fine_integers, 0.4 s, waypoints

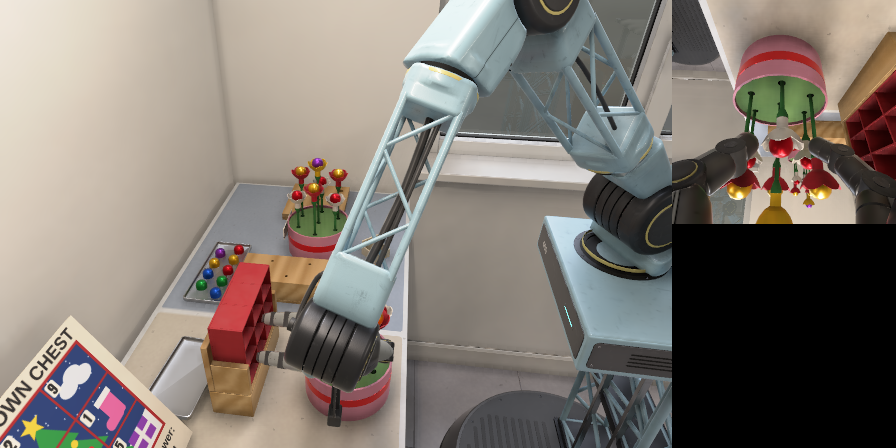R 548 263 183, 5 -67 -74, 100 4 3, 53, tips 0 -39 176, 30 124 157, 0 37 178, -30 125 157. Base. Camera 473 820 786, 13 -83 -54, -99 -16 0
54779,26296,18300,17512,18029,-6461,5262,0,-3931,17627,3034,12437,15707,0,3661,17836,-3034,12465,15682,0,0,0

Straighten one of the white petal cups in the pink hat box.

54665,30624,21744,17505,18033,-6456,6622,0,-4656,17627,3034,12450,15694,0,4441,17836,-3034,12422,15706,2,-6,-1
